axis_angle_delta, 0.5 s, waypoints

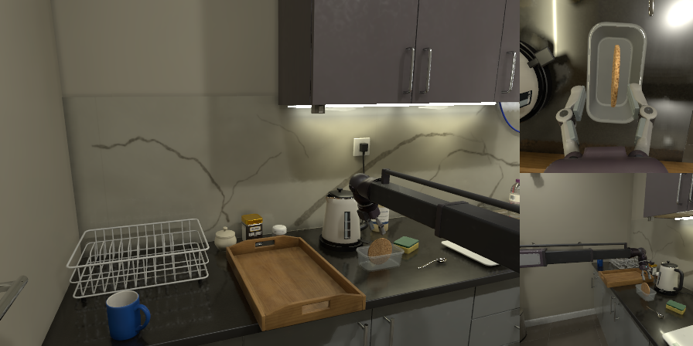R 1041 -90 134, 4 -43 -90, -99 -11 0, 44. Camera 55 645 582, 94 -29 -20, -29 -96 -1

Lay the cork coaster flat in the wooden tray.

position: -1.0 0.4 0.0; rotation: -0.01 -0.06 -1.00 6.5
